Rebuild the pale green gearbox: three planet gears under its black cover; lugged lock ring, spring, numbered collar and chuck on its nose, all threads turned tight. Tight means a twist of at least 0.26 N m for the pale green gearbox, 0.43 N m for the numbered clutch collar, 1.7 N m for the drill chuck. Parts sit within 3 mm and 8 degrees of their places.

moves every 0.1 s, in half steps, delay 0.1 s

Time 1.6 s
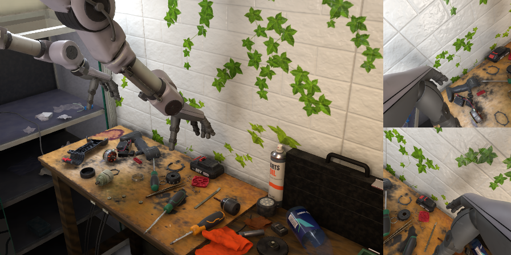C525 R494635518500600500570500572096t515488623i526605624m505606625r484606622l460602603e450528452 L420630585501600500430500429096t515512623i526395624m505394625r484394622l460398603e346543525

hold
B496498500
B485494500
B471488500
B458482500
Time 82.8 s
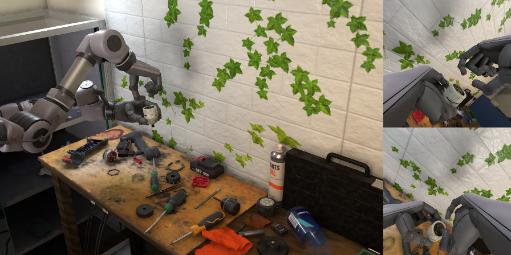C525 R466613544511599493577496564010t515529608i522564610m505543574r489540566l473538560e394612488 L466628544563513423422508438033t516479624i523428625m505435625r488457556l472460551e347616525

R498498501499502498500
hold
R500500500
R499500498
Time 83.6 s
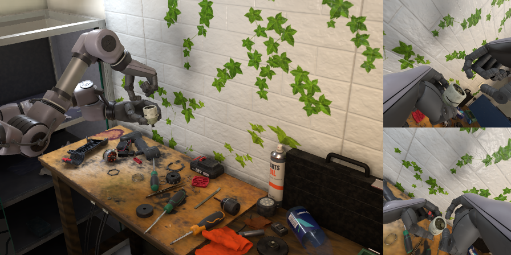C525 R462612540511599493575496566010t515529608i522564610m505543574r489540566l473538560e392614488 L466628544563513423422508438033t516479624i523428625m505435625r488457556l472460551e347616525

R439534439501468507500
R440560446501466507500
R447584464500466506500
R459598480500468506500
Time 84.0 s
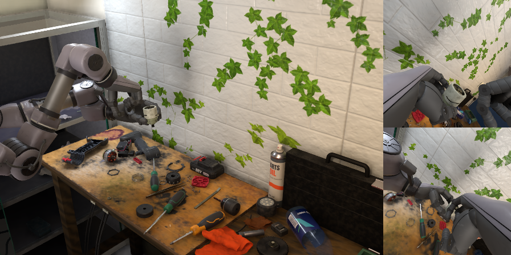C525 R449621528509600497558498582010t515529608i522564610m505543574r489540566l473538560e386628482 L466628544563513423422508438033t516479624i523428625m505435625r488457556l472460551e347616525

R465604491501470507500
R467606492501472507500
R469606492500472506500
R469608492500472506500
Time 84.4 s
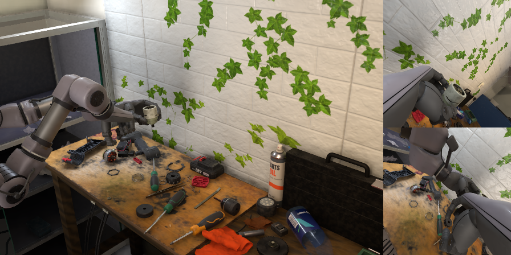C525 R441643526505600498538499592010t515529608i522564610m505543574r489540566l473538560e378641472 L466628544563513423422508438033t516479624i523428625m505435625r488457556l472460551e347616525

R469606495501472504500
R469602495501474504500
R472594495501476504500
R475584495501478504500 Lt504458482i499521494
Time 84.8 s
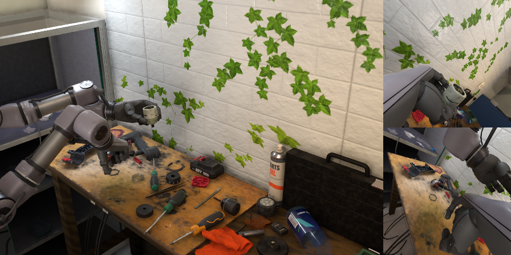C525 R434666525502600499518500598010t515529608i522564610m505543574r489540566l473538560e372650461 L466628544563513423422508438033t516479624i523428625m505435625r488457556l472460551e347616525

R483560496501484504500
R490540498500490503500
R497518500
R498506501500498500500
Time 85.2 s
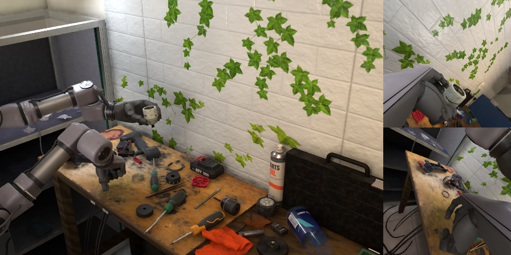C525 R431678524500600500508500600010t515529608i522564610m505543574r489540566l473538560e370654455 L466628544563513423422508438033t515479624i523428625m505435626r488457556l472460551e347616525

hold
hold
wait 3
R502498499
hold
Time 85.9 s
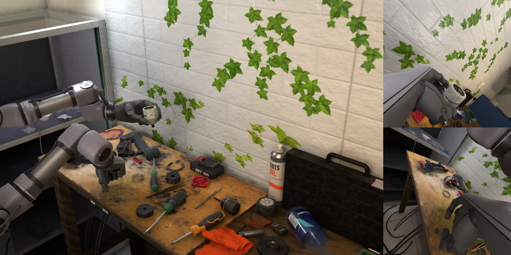C525 R431678524500600500507500600010t515529608i522564610m505543574r489540566l473538560e370654455 L466628544563513423422508438033t515479624i523428625m505435626r488457556l472460551e347616525

hold
hold
R500514500
R500530500
R500540500
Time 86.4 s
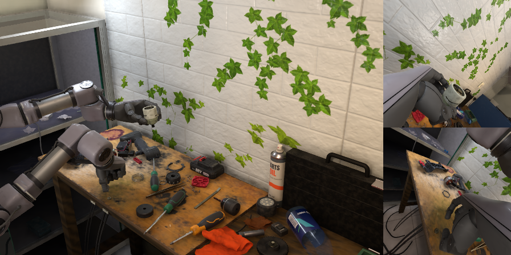C525 R431679524500600500507500600010t515529608i522564610m505543574r489540566l473538560e370654455 L466628544563513423422508438033t515479624i523428625m505435626r488457556l472460551e347616525

R500542500
R500536500503500500500
R500528500
R500516500
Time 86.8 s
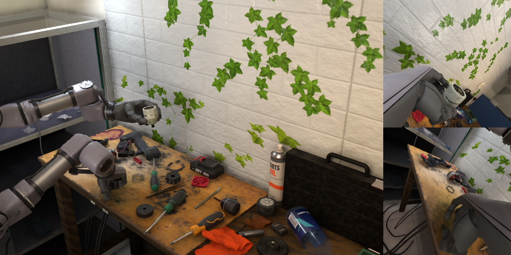C525 R431688524500600500507500600010t515529608i522564610m505543574r489540566l473538560e370655453 L466628544563513423422508438033t515479624i523428625m505435626r488457556l472460551e347616525

hold
hold
hold
Rt500504500i500496500
Rt500506500i499495500
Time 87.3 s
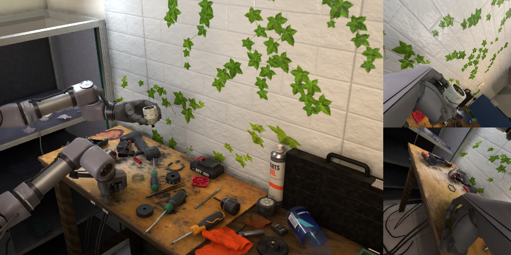C525 R431690524500600501507499600010t515529608i522564610m505543574r489540566l473538560e369656452 L466628544563513423422508438033t515479624i523428625m505435626r488457556l472460551e347616525

Ri499495500
Ri499495500 Lt507458482i499521494
Ri499495500
Rt500502500i499495500
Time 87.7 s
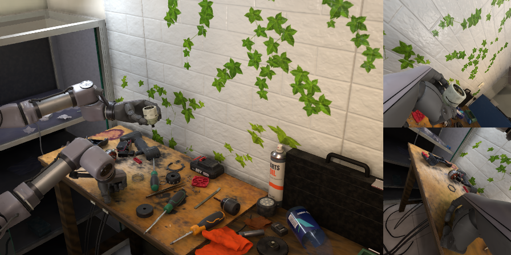C525 R431690524500600501507499600001t515534608i522558610m505543574r489540566l473538560e369656452 L466628544563513423422508438033t515479624i523428625m505435626r488457556l472460551e347616525

Rt500499499i500499499
Rt501502498i500497497m500500499r500500499l500500499
Rt501505497i499495496m500500497r500500497l500500497
Rt501507497
